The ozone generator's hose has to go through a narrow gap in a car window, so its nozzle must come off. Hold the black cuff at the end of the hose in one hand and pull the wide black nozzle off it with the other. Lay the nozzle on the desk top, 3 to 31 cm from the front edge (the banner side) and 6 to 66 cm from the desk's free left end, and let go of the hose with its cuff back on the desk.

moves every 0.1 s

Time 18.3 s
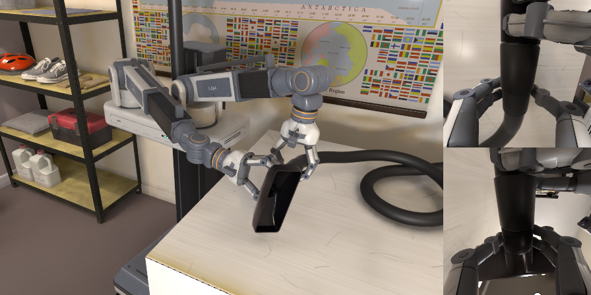C527 R534608415581510443513401502037t500474644i512527646m488527646e473599472 L546609434493600503414492550039t500527645i512472647m488471646e537555453

R488497484
R485496480 Lt500463482i500534486
R483496477 Lt500462480i500533487m500533487
R482496475500503500500
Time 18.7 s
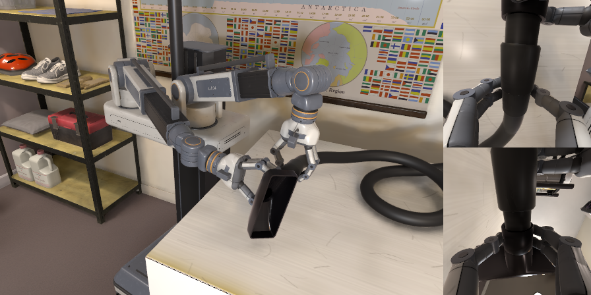C527 R529607408581510442513401502037t500474644i512527646m488527646e470599467 L547609434493600504413492549038t500527645i512472646m488471646e537555452

R486497480
R491497487
R493497490
R495497495
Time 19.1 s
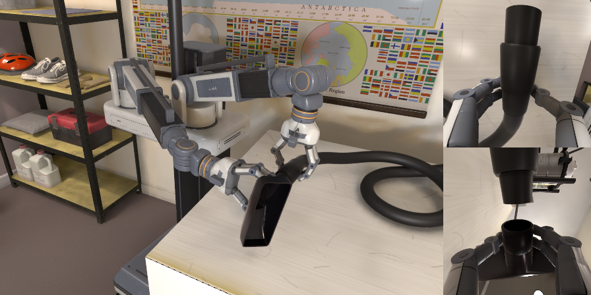C527 R526606403581510442513401501037t500474644i512527646m488527646e467598461 L547609435493600503413492549038t500527644i512472646m488471646e537555453

R497498499
hold
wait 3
R500498502
hold
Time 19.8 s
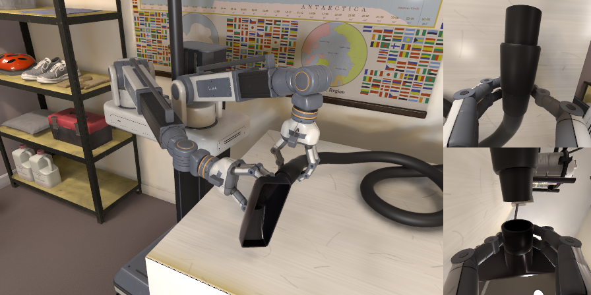C527 R526606402580510441513401501037t500474644i512527646m488527646e467598461 L547609435493600504413492549038t500527644i512472646m488471646e537555453

hold
hold
R498499503499498503500 L506498502501503499500
R496500504498496506500 L513499504501509498500
R495501506498495509500 L519499505501513498500
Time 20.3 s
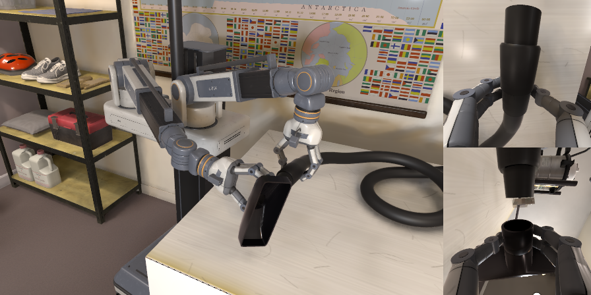C527 R525607403582513444518402503037t500474644i512527646m488527646e466597461 L549609435495600505417493555038t500527644i512472646m488471646e539555453

R494502507498494511500 L522499506502516497500
R493502508498493512500 L524498506502517497500
R493502507497493512500 L524499507502517496500
R493502507497493512500 L524499506502517496500
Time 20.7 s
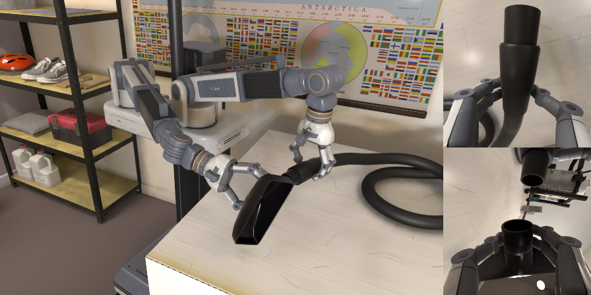C527 R523609406583525451533406509037t500474644i512527646m488527646e463592459 L560609438501600508433495574038t500527644i512472646m488471646e544556453

R493502508497493513500 L523499506502518496500
R493502508498493513500 L524498506502518496500
R493502508498493513500 L524498507501518497500
R493502507497493513500 L524499506502518497500
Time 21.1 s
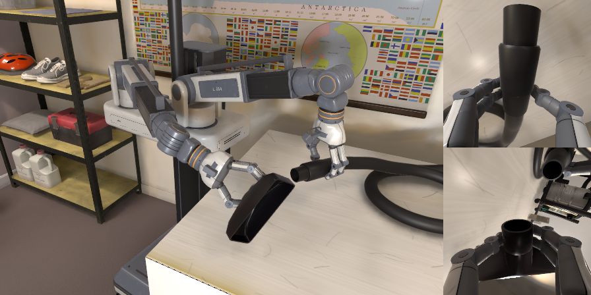C527 R520611409582539458549414516037t500474644i512527646m488527646e461587458 L570610440508599509456496590038t500527644i512472646m488471647e550556454

R493502508497493513500 L524499506502518496500
R494503508498493512500 L524499506502518496500
R494502508498493512500 L523499507501518496500
R494502507497493513500 L524499507501518496500
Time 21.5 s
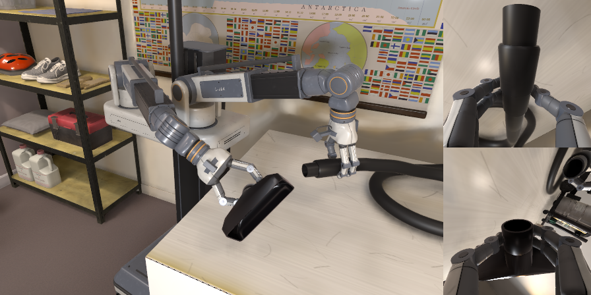C527 R518613412578551464560424523037t500474644i512527646m488527646e461582457 L580610442514599508477495597038t500527644i512472646m488471647e555556456

R494502508497493513500 L524498506502519496500
R494502508497493513500 L524499506502519496500
R494502508497493512500 L523499506502519496500
R494503508498493512500 L523499507501518496500
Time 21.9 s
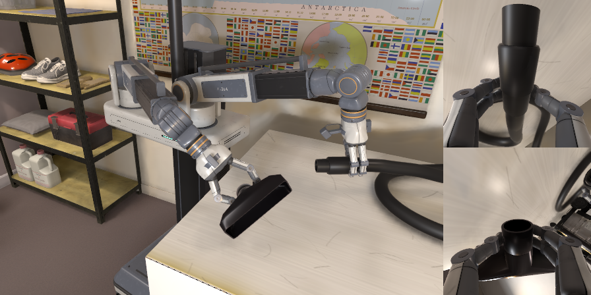C527 R515615415570565469572439534037t500474644i512527646m488527646e463577457 L592610444522597506508493599038t500527644i512472646m488471647e561557459

R494503508498493513500 L524498506501518496500
R494503508497493513500 L524499506501519496500
R493503508497493513500 L524499506502519495500
R493503508497494513500 L524499507502519495500
